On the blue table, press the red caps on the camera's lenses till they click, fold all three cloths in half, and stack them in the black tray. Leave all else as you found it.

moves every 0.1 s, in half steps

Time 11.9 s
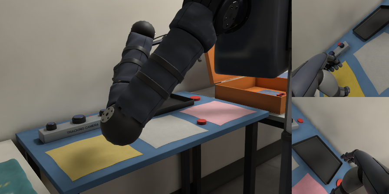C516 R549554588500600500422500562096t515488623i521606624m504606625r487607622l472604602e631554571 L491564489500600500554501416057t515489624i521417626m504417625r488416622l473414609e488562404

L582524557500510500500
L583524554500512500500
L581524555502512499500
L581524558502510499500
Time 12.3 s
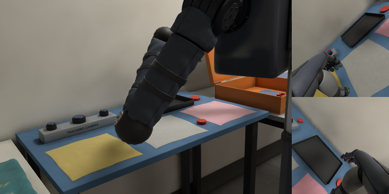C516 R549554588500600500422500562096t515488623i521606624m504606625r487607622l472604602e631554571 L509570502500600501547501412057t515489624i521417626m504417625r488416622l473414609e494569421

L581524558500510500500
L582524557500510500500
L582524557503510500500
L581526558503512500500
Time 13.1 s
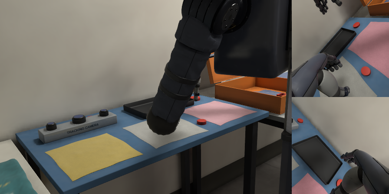C516 R549554588500600500422500562096t515488623i521606624m504606625r487607622l472604602e631554571 L545581528499600501532501405057t515489624i521417626m504417625r488416622l473414609e513574448

L560542542502508499500e517496530
L540552527e495492517
L520556515502502499500e493498498
L508548507502502499500
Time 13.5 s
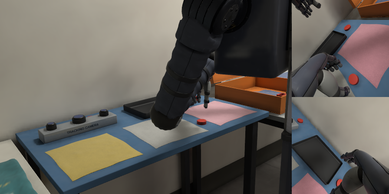C516 R549554588500600500422500562096t515488623i521606624m504606625r487607622l472604602e631554571 L555592535499600501529501404057t515489624i521417626m504417625r488416622l473414609e515574452

L503536500
L499520498
hold
hold
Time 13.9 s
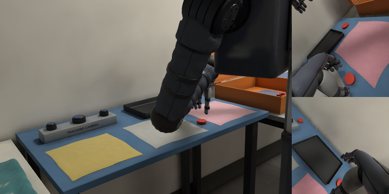C516 R549554588500600500422500562096t515488623i521606624m504606625r487607622l472604602e631554571 L555597535499600502528502404057t515489624i521417626m504417625r488416622l473414609e515574450

hold
L500516500
L501534502497500500500
L498540501
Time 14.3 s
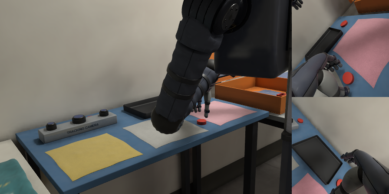C516 R549554588500600500422500562096t515488623i521606624m504606625r487607622l472604602e631554571 L555602536500600500528500404057t515489624i521417626m504417625r488416622l473414609e515575449

L498538501499500498500
L500534500
L500526500
L499516498
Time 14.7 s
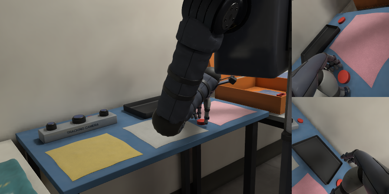C516 R549554588500600500422500562096t515488623i521606624m504606625r487607622l472604602e631554571 L555608536500600500528500404057t515489624i521417626m504417625r488416622l473414609e516576447

hold
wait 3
L500502500
L500506500
L500506500
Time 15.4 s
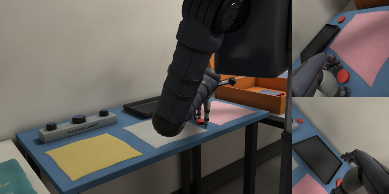C516 R549554588500600500422500562096t515488623i521606624m504606625r487607622l472604602e631554571 L555610536500600500528500404057t515489624i521417626m504417625r488416622l473414609e516576446

L502506499
L502506499
L500504500
L500506500
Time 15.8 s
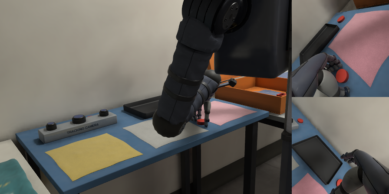C516 R549554588500600500422500562096t515488623i521606624m504606625r487607622l472604602e631554571 L555610536500600501528500404057t515490624i521418625m504418625r488416622l473414609e516576446

L500508500
L500500500
Lm500499500
hold
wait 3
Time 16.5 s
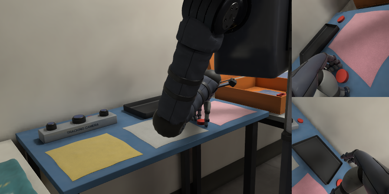C516 R549554588500600500422500562096t515488623i521606624m504606625r487607622l472604602e631554571 L555610536500600500528500404057t515489624i521418625m504417625r488416622l473414609e516576446

L500500500501500502500
L500498500503500500500t500495500i500504500m500504500r500504500l500504500
L499498498503500500500t500488500i500512500m500512500r500512500l500512500
Lt500488500i500512500m500512500r500512500
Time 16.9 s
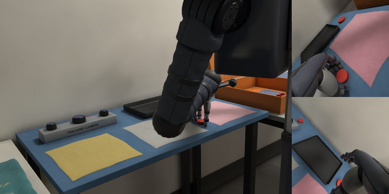C516 R549554588500600500422500562096t515488623i521606624m504606625r487607622l472604602e631554571 L555610536499600502528502404043t515482624i521425626m504425625r488424622l473423609e516576445

L500500500t500489500i500512500m500512500r500512500l500511500
Lt500490500i500506500m500505500r500505500l500504500
Lt500501500i500502500m500499500r500506500l500505500
Lt502483495i500510497m500503498l500504500
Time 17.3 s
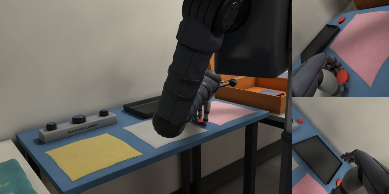C516 R549554588500600500422500562096t515488623i521606624m504606625r487607622l472604602e631554571 L555610536500600502528502404035t515479625i521430626m504430625r488433622l472430609e516576445

Lt504466488i499519494m500509497l500504500
Lt506455480i499525491m500513496
Lt505458481i499527491m501513496
Lt505457480i499529489m501515495r500503500l500503500
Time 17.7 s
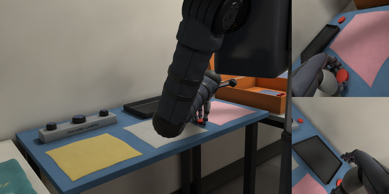C516 R549554588500600500422500562096t515488623i521606624m504606625r487607622l472604602e631554571 L555610536499600502528502404030t515475624i523429626m503430625r488435622l472433609e516576445

hold
Lr500502500
L500498500t505462483i496527490m501515495
L500480500t505465485i496526491m501514495
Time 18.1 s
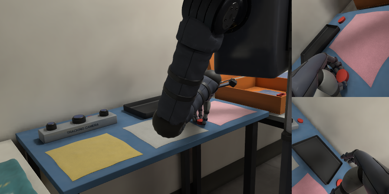C516 R549554588500600500422500562096t515488623i521606624m504606625r487607622l472604602e631554571 L555610536499600502528502404030t514475624i521429626m503430625r488438622l472436609e516576445

L500458500t505467487i497525492m501513496
L500434500t505468488i500524493
L497418500t504468489m501512496
L489416499500498500500t503469489i499523493e490484532
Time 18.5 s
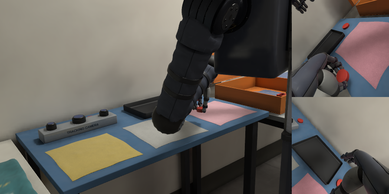C516 R549554588500600500422500562096t515488623i521606624m504606625r487607622l472604602e631554571 L554594536500600502528502404030t515475624i523430626m503431625r488438622l472436609e516575449

L473424496500496500500t503471490i498522493m501511496
L447446492498494501500t503472491i498521494
L423468488498490501500
L408484485500488500500t503471490i498521493
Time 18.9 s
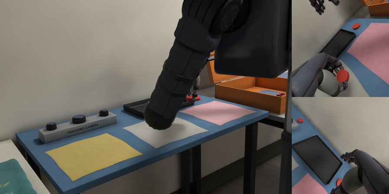C516 R549554588500600500422500562096t515488623i521606624m504606625r487607622l472604602e631554571 L541584534499600502534502406031t515476624i522430626m503431625r488438622l472436609e510572451

L398494482499486498500
L394498483500486500500t503469489i498521493
L395498485500486500500t504464486i498524492m501512496
L397498483498486501500t504462485i499525492m501513496e452484459
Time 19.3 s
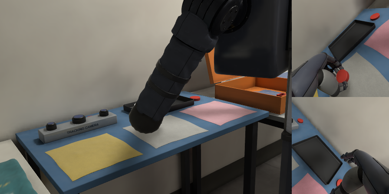C516 R549554588500600500422500562096t515488623i521606624m504606625r487607622l472604602e631554571 L518583530500600501544501410031t515476624i521430626m503431625r488438622l472436609e500570441

L397498483498486501500i499526491
L395498482501486502500
L395498482501486502500t505464486i498525492
L395498482500486500500t505466487i498523492m501512495
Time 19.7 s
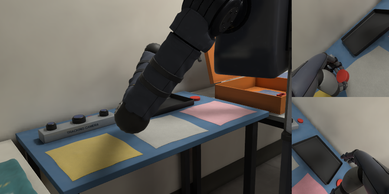C516 R549554588500600500422500562096t515488623i521606624m504606625r487607622l472604602e631554571 L494583526499600501553502415030t515476624i522430626m503431625r488438622l472436609e491566432

L397498483500486500500t504468489m501511496
L397498483500486500500t504469489i498522493
L397498483500486500500i498521493
L395496485501486502500t503470489
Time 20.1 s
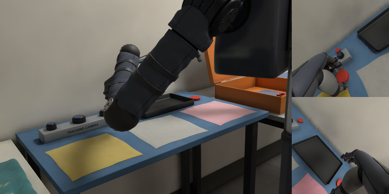C516 R549554588500600500422500562096t515488623i521606624m504606625r487607622l472604602e631554571 L471582522499600501562501422031t515476624i522430626m503431625r488438622l472436609e485562426

L394496483501486502500e472474481
L395498482500486500500
L397498484500486500500t503469489
L397498483501486502500i499522493
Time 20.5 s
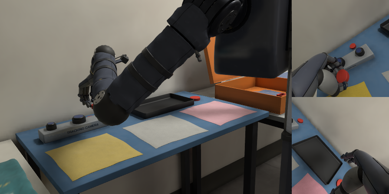C516 R548554588500600500422500562096t515488623i521606624m504606625r487607622l472604602e631554571 L448582518499600501570501429031t515476624i521430626m503431625r488438622l472436609e480557424

L397496483501486502500
L395498482498486501500
L395496482498486501500
L397496483501486502500
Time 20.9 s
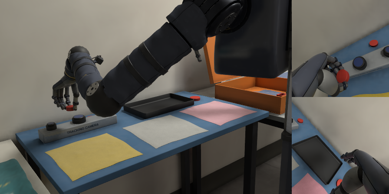C516 R548554588500600500422500562096t515488623i521606624m504606625r487607622l472604602e631554571 L424581514499600501577501436031t515476624i522430626m503431625r488438622l472436609e476552425

L399498484501486502500
L408498485501488502500
L417498487501490502500
L438498491500492503500
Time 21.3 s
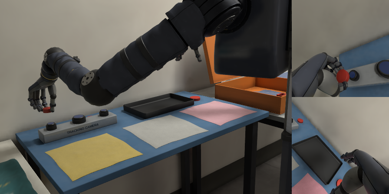C516 R548554588500600500422500562096t515488623i521606624m504606625r487607622l472604602e631554571 L405581510499600501582501443031t515476624i522430626m503431625r488438622l472436609e472546431

L462498495498494501500
L483498498
hold
L500500500501500502500
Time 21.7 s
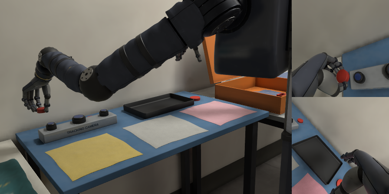C516 R549554588500600500422500562096t515488623i521606624m504606625r487607622l472604602e631554571 L401580510499600501583502445031t515476624i522430626m503431625r488438622l472436609e471543433

hold
hold
L508508509
L515518519
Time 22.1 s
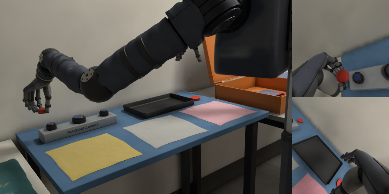C516 R548554588500600500422500562096t515488623i521606624m504606625r487607622l472604602e631554571 L402582511498600501583502445031t515476624i522430626m503431625r488438622l472436609e471544433

L519528523
L516532520
L513532513
L508530507
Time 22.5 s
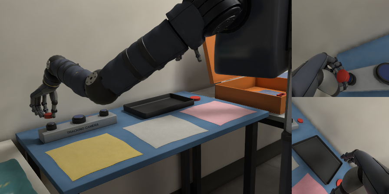C516 R549554588500600500422500562096t515488623i521606624m504606625r487607622l472604602e631554571 L405589515498600501583502445031t515476624i522430626m503431625r488438622l472436609e473547436

L503526503
L501522502
L500514500
hold
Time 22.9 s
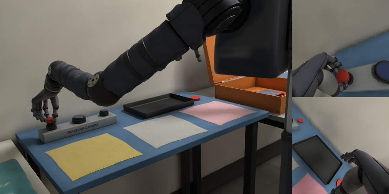C516 R548554588500600500422500562096t515488623i521606624m504606625r487607622l472604602e631554571 L405593515498600501583502445031t515476624i522430626m503431625r488438622l472436609e474548437

hold
hold
L502502499
L502506499
L502510499
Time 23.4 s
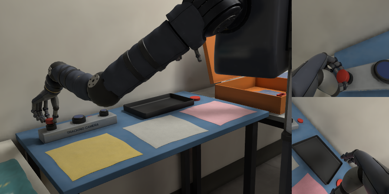C516 R549554588500600500422500562096t515488623i521606624m504606625r487607622l472604602e631554571 L406594515498600501583502445031t515476624i522430626m503431625r488438622l472436609e475548437

L500512500
L500512500
L502512499
L502512499
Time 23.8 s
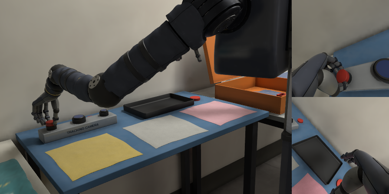C516 R548554588500600500422500562096t515488623i521606624m504606625r487607622l472604602e631554571 L405596515498600501583502445031t515476624i522430626m503431625r488438622l472436609e475549437

L502514499
L502518499
L502522499i498522493m502511496
L502522499
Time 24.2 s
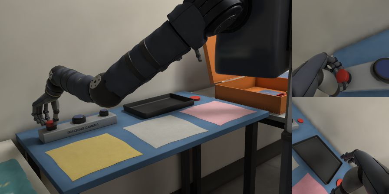C516 R549553588500600500422500562096t515488623i521606624m504606625r487607622l472604602e631554571 L405597515497600502583503445030t514476624i522430626m504431625r488438622l472436609e475549437

L502520499t505466487i498524491m502513495
Lt505463486i498525491
Lt505462485i498526491
Lt504470490i499520494m501510497
L502510499t502489498i501507499m500504499
L502502499t501501500i501499500m500499500r500499500l500499500
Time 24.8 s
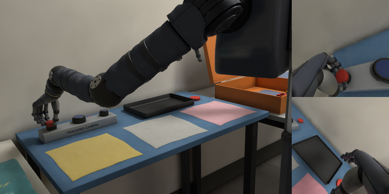C516 R549554588500600500422500562096t515488623i521606624m504606625r487607622l472604602e631554571 L405597515498600502583503445031t514476624i521430626m504430625r488438622l472436609e475549437

L502502499t500502500i500498500m500499500r500497500l500497500
L502502499t500503500i500498500m500498500r500496500l500496500
Lt500504500i500497500m500497500r500495500l500495500
Lt501512500i500489500m500488500r500488500l500486500
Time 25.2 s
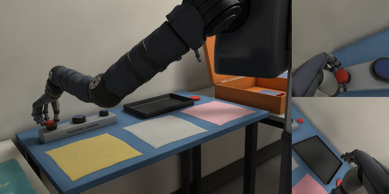C516 R548554588500600500422500562096t515488623i521606624m504606625r487607622l472604602e631554571 L406597515498600501583502445038t514480624i521426626m504427625r488434622l472432609e475549437

Li500488499m500487499r500483500l500483500
Lt501507500i500493500m500492500r500487500
Li500499500m500499500r500492500
L497498500
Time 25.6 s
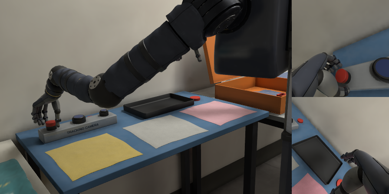C516 R548554588500600500422500562096t515488623i521606624m504606625r487607622l472604602e631554571 L406597515498600501583502445058t515490624i521416626m504416625r488418622l472415609e475549437

Lm500501500r500499500
hold
hold
hold
R506512513500502500500t500508501i500492501m500492500r500492500l500494503 L502480499e492492493
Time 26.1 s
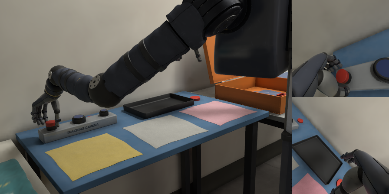C516 R549554588500600500422500563096t515488623i521605624m504606625r487606622l472604602e631554571 L405596515498600501583502445058t515490624i521417626m504417625r487417622l472415609e475549437

R511524530500506500500t500511501i500488501m500488500r500488500l500491505 L503460497e487486487
R516538549501510502500t500512501i500487501m500488500r500488500 L510446490
R522550562501514502500t500505500i500496500m500495500r500495500l501494503 L521444478499502498500
R525558569501516502500t500502500m500499500r500496500l501497501 L540458457
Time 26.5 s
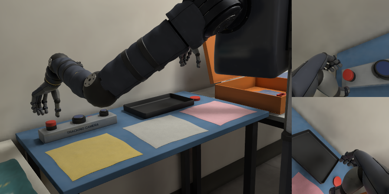C516 R553563600500600500428500569078t515500624i521592626m504594625r488594622l472594607e637555567 L409585512498600501583502444058t515490624i521417626m504417625r487417622l472415609e473547432

R524562574501516502500t500510501i500495500m500497500l500498501 L556476436499502498500
R525562575501516502500t500503500i500498500 L566488426500504497500
R526562574503516500500t500510500i500496500m500497500 L569492423
R524568568503514500500t500497500i500501500m500499500 L571494422499504498500
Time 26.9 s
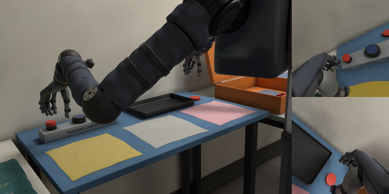C516 R558577617499600501436499577067t515508625i521589626m504591625r488592622l472593608e640558563 L423582496498600501582502443058t515490624i521417626m504417625r487417622l472415609e476551412

R518572557501512502500 L572494421
R512572540503508500500t500495500 L572496421499502498500
R506568521503504500500 L572496421500504497500
R503554507 L571494419499504496500e525462400
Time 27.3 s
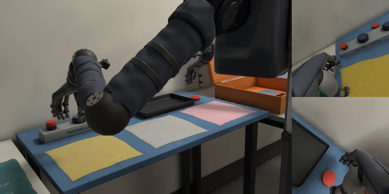C516 R560593624499600501440499580072t515503625i521590626m504591625r488592622l472593608e640561560 L440580478499600501580502441058t515490624i521417626m504417625r487417622l472415609e482549390

R501536502 L571494419
R500518500 L569494421499502498500
L568494422499504498500
L564496427
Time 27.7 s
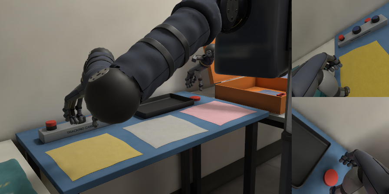C516 R560596624499600502440498580072t515503625i521590626m504591625r488592622l472593608e640562558 L455579461499600500579501439058t515490624i521417626m504417625r487417622l472415609e489535368

R500500500 L556496436499502498500e502360436
L542496456499502498500e478338469
L528496475
R498502501 L513500487500502497500
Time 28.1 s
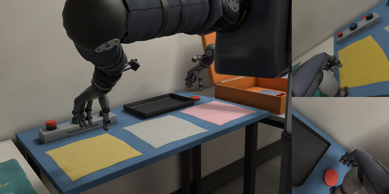C516 R560596624499600502440498580072t515503625i521590626m504591625r488592622l472593608e640562558 L463578453499600500578501438058t515490624i521417626m504417625r487417622l472415609e486504361

L505500496
L500500497
hold
hold
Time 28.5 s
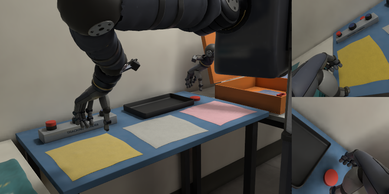C516 R560596624499600502440498580072t515503625i521590626m504591625r488592622l472593608e640562558 L464578452500600501578500438058t515490624i521417626m504417625r487417622l472415609e485498362

hold
R501520502499500498500
R500538500
R500544500497502500500
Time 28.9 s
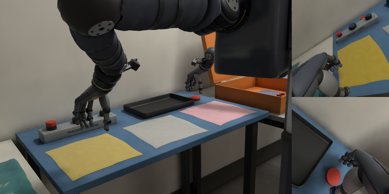C516 R560602624499600501440499580072t515503625i521590626m504591625r488592622l472593608e639563557 L464578452500600500578500438058t515490624i521417626m504417625r487417622l472415609e485498362

R501542502
R500538500499500498500
R500532500
R500518500
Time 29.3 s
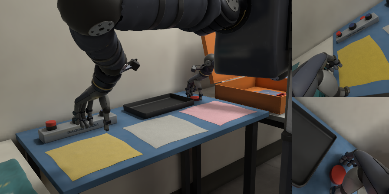C516 R560610625500600499441501581072t515503625i521590626m504591625r488592622l472593608e638565555 L464578452500600500578500438058t515490624i521417626m504417625r487417622l472415609e485498362

hold
hold
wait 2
R500502500
R500504500
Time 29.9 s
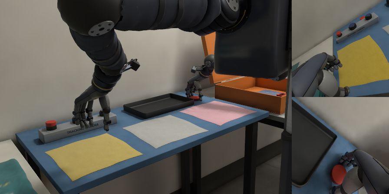C516 R560610624500600500441500581072t515503625i521590626m504591625r488592622l472593608e638565555 L464578452500600500578500438058t515490624i521417626m504417625r487417622l472415609e485498362

R500506500
R500506500
R500506500
hold
R502508499500500500500
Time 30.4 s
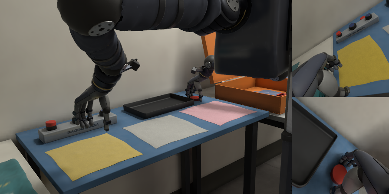C516 R560611625500600500441500581072t515503625i521590626m504590625r488592622l472593608e637565555 L464578452500600500578500438058t515490624i521417626m504417625r487417622l472415609e485498362

R502510499t500502500i500499500m500499500
R500500500t500507500i500496500m500498500
Rt500513500i500494500m500497500
Ri500494500
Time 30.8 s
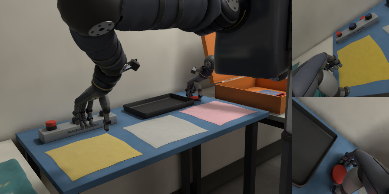C516 R560611624500600500441500581063t515509625i521586626m504588625r488592622l472593608e637565555 L464578452500600500578500438058t515490624i521417626m504417625r487417622l472415609e485498362

Rt500510500
hold
hold
R501502502501500502500t500487499i500507499m500503500
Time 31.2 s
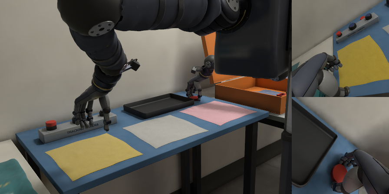C516 R560610624500600500441500581056t515514625i521583626m504588625r488592622l472593608e637565555 L464578452500600500578500438058t515490624i521417626m504417625r487417622l472415609e485498362

R503500500503500503500t500500499i500496499m500496500r500496500l501496501
Rt500503500i500488500m500488500r500488500l501488501
R500500500t500511500i500487500m500488500r500488500l500488501
Rt500510500i500495500m500489500r500488500l500488500
